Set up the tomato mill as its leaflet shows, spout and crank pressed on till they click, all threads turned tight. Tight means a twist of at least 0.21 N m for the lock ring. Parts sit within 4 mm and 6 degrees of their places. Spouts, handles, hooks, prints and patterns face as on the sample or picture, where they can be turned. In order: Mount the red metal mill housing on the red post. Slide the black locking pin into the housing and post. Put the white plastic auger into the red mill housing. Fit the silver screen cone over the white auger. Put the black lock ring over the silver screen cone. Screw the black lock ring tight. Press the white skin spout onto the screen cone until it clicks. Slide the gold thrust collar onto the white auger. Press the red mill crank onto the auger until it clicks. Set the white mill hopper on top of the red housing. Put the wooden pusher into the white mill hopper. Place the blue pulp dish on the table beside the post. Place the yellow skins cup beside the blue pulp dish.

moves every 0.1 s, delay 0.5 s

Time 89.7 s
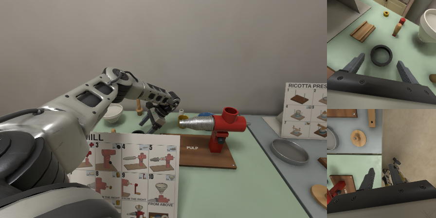C535 R616568268500600500519500402041e615512196 L471615370433571478469500595091e462540340 E541534

L492509498e494502499
L495505498
hold
hold
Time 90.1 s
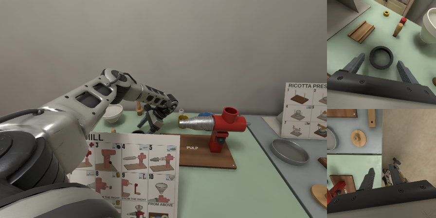C535 R616568268500600500519500402041e615512196 L468619369433570478469500595091e460541340 E541534

L500500500500501500460
L500500500500501500460
L500500500500500500460
L500500500500499500490
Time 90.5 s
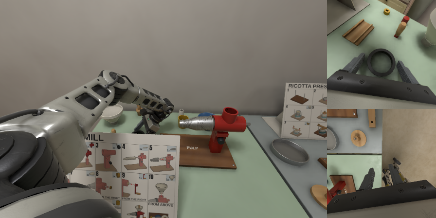C535 R616568268500600500519500402041e615512196 L464623368433570478469500595091e459542340 E541534

L500500500500500500490
L501500500500500500490
hold
L500500500
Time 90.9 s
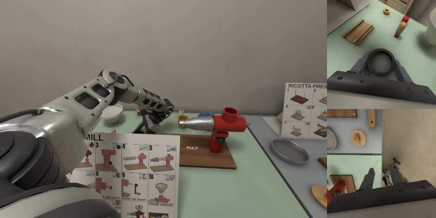C535 R616568268500600500519500402041e615512196 L464623368432570478469500595071e458542340 E541534

hold
hold
hold
L501492500499499496500
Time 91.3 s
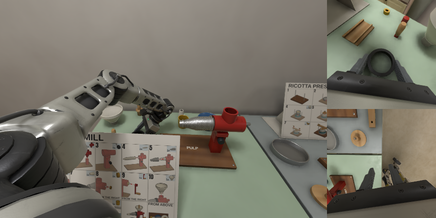C535 R616568268500600500519500402041e615512196 L464623368433570478469500595071e459542340 E541534

L503484498497497492500
L509482495494495486500
L515483493491493481500
L522482491490491477500
L527482488490491475500
L530481487489491475500
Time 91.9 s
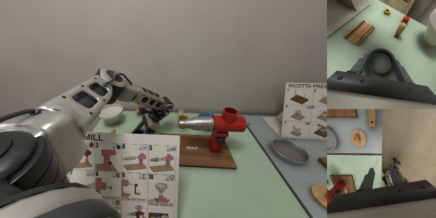C535 R616568268500600500519500402041e615512195 L465621368436573476468502595071e457541340 E541534

L531480487489491475500
L530480487489490475500
L529479487489490475500
L528479488489491475500
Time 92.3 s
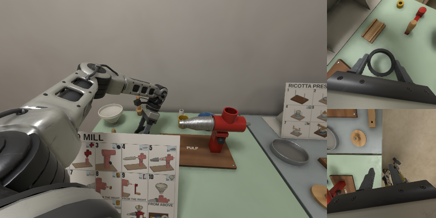C535 R616568268500600500519500402041e615512195 L473613364464585461462525589071e448537339 E541534

L527479489489491475500
L527478489489490474500
L526478489489490475500
L522479491490491477500e489503496
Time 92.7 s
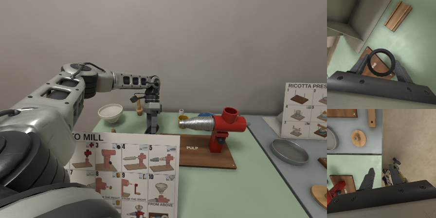C535 R616568268500600500519500402041e615512196 L486604359504583445465553577071e440536338 E541534

L520482492491493479500e491505496
L516486494493494483500e494506497
L512491496494495487500
L511495498496497492500
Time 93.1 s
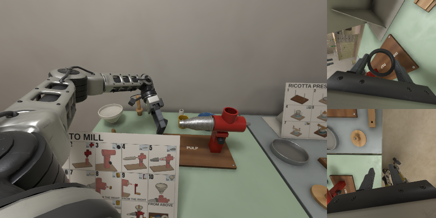C535 R616568268500600500519500402041e615512195 L498594354542564436480575563071e433539335 E541534

L510498498498499496500
L508499499
L504499499
hold
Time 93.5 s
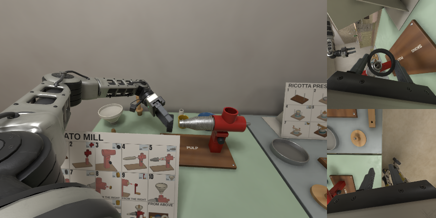C535 R616568268500600500519500402041e615513195 L506587351564541435498585552071e428542333 E541534

L500500500
hold
hold
hold
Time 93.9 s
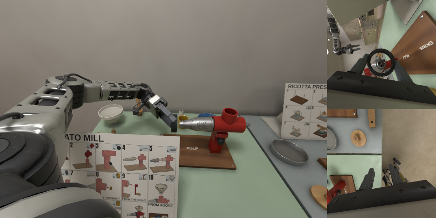C535 R616569268500600500519500402041e615512196 L510587350568535435502587550071e429543333 E541534

L507500500
L514500499
L520500498
L523500499
L525499499
L525499499
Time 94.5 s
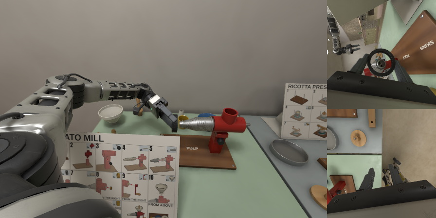C535 R616568268500600500519500402041e616512196 L510587350568536435502587550071e430543333 E541534

L523498499
L520498499
L518498499
L517498498
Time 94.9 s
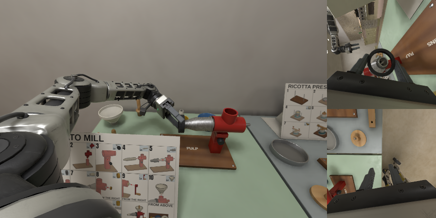C535 R616568268500600500519500402041e616512196 L518587350567535435502587550071e435544335 E541534

L517498498
L518499499e514497503
L519499499
L518498499
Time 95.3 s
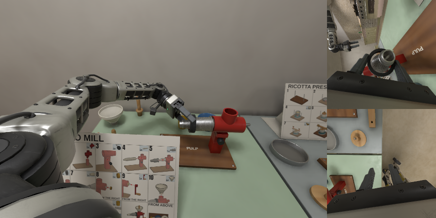C535 R616569268500600500519500402041e615512196 L528586350567536435502587550071e442545337 E541534

L515499499
L512500499
L508500500
L506500500
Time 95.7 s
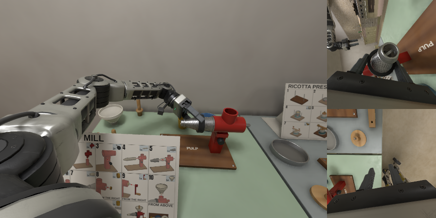C535 R616568268500600500519500402041e615512196 L536585349567536435502587550071e448544339 E541534

L505500500
L504500500
L502500500
L501500500
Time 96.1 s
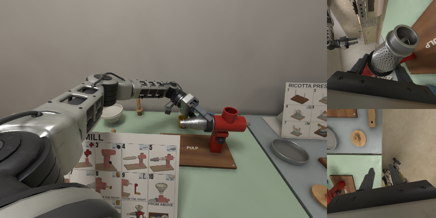C535 R616567268500600500519500402041e615512195 L544584349567536435502587550071e454544339 E541534

hold
hold
L502501500509499499500
L503501500518499499500
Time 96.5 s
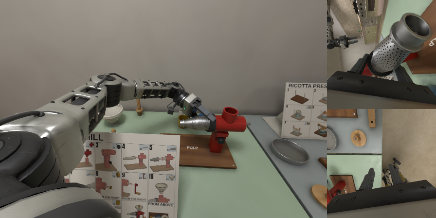C535 R616567268500600500519500402041e615512196 L545584349568535435502587550071e455545340 E541534

L503502500526500498500
L503502501532500498500
L503502501535500498500
L503502502535500498500
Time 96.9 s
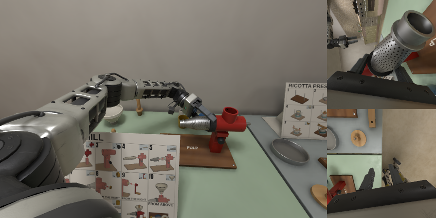C535 R616567268500600500519500402041e615512196 L546584349568537436502586551071e456545340 E541534

L503502502535500498500
L503502502535500498500
L503501502530500498500e495478497
L503501502524501498500e502477498
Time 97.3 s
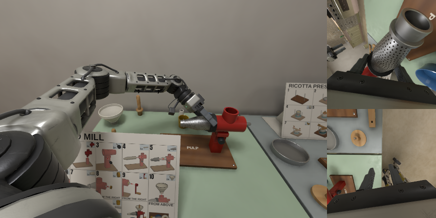C535 R616567268500600500519500402041e616512196 L546585349568559457503557582071e448538339 E541534

L503501501522501499500
L503501500521500499500
L503501500519501499500e498504500
L503501500519501499500e496520502
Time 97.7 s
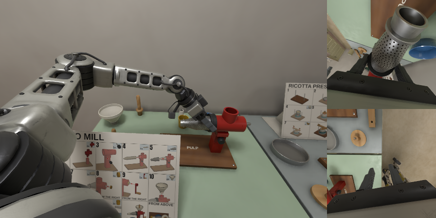C535 R616567268500600500519500402041e616512196 L546585350570571493503507600071e441530338 E541534

L503500500520501499500
L501500500519501499500e497519501
L500500500513500500516
L500500499496500501500
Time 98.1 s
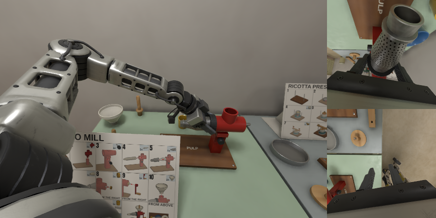C535 R616568268500600500519500402041e616512196 L546585351571569516504474596071e440522336 E541534

L500501498480501502500
L500501499475500502500
L500500500475500501500e502498500
L500500499475500501500e500511501
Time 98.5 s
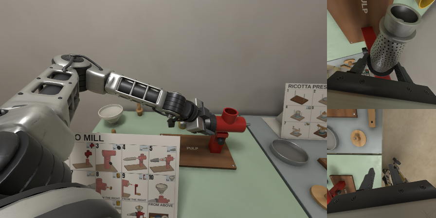C535 R616568268500600500519500402041e615512195 L546585351572561534503448585076e438530337 E541534

L499501498475500501500e499516501
L499501497470500502500e505524503
L500501497462500503500e511529503
L500499496456500502500
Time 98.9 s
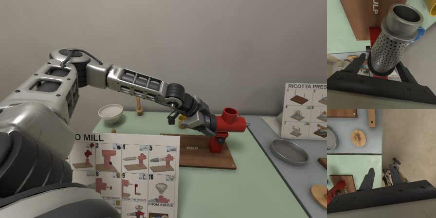C535 R616568268500600500519500402041e615512195 L546586351571569517504473596087e438527337 E541534

L501498495451500502500
L501497496452500502500
L500497498460500502500
L500498500477500501482
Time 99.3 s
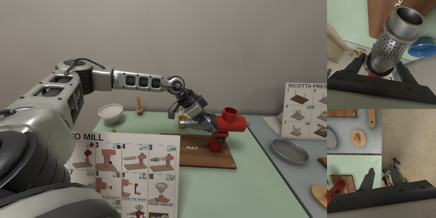C535 R616568268500600500519500402041e615512196 L546585350569571486504516599087e439534337 E541534

L500500500503499500500
L500501500526499499500
L500502501542500498500
L500503503548501498497
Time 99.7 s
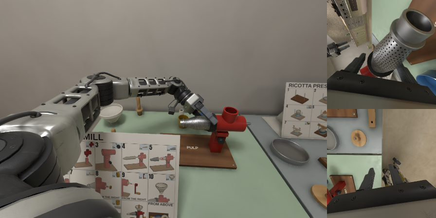C535 R616567268500600500519500402041e615512195 L546584349568546443503576565087e449544339 E541534

L500502503544501498500
Re500499500 L500501503540501498500e483477496
L500501503535501498500
L500501502530501498500
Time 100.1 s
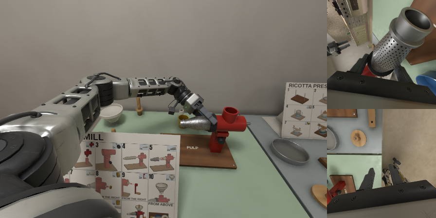C535 R616567268500600500519500402041e616512196 L546584349568554450502566575071e450545339 E541534

L500501502527501498500
L500500501526501499500
L500500501527501499500
L500500501527501498515
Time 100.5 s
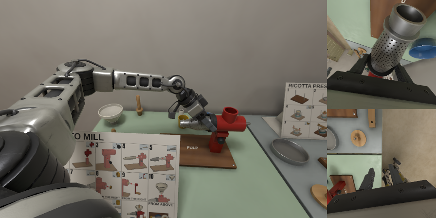C535 R616567268500600500519500402041e615512196 L546585350570572494503505600071e439535337 E541534

L500500500511501499500
L500501499488501501500
L500501500475500502500
L500500500473500502500
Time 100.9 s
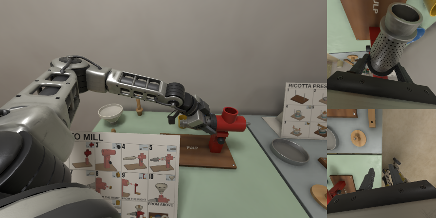C535 R616568268500600500519500402041e615512196 L546585351571567524503463593071e437532337 E541534

L500500500473500502500e503501501
L500500498473500502500e503513502
L500501497468500502500e507523502
L500501497460500502500e514529503
